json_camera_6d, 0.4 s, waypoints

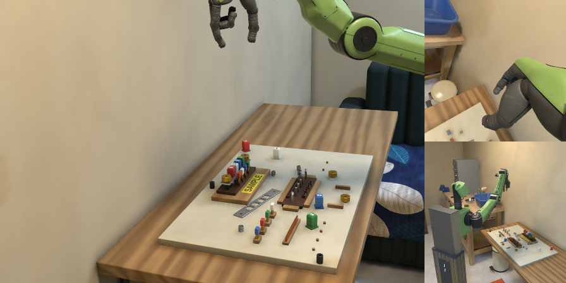R 44 -204 1090, 13 93 35, -97 19 -15, 30, tips 15 13 125, 15 74 126, 6 44 74, -10 40 66. Base. Camera 1491, -5 -94 -34
{"arm": {"position": [0.044, -0.204, 1.090], "rotation": [0.210, 0.323, -0.923, -0.969, 0.193, -0.153], "gripper": 0.030, "thumb": [0.015, 0.013, 0.125], "index": [0.015, 0.074, 0.126], "middle": [0.006, 0.044, 0.074], "ring": [-0.010, 0.040, 0.066]}, "base": [0.000, 0.000, 0.000]}

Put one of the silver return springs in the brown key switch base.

{"arm": {"position": [0.031, -0.121, 1.134], "rotation": [0.201, 0.319, -0.926, -0.968, 0.210, -0.138], "gripper": 0.014, "thumb": [0.015, 0.024, 0.124], "index": [0.015, 0.060, 0.124], "middle": [0.006, 0.043, 0.073], "ring": [-0.010, 0.040, 0.066]}, "base": [0.000, 0.000, 0.000]}
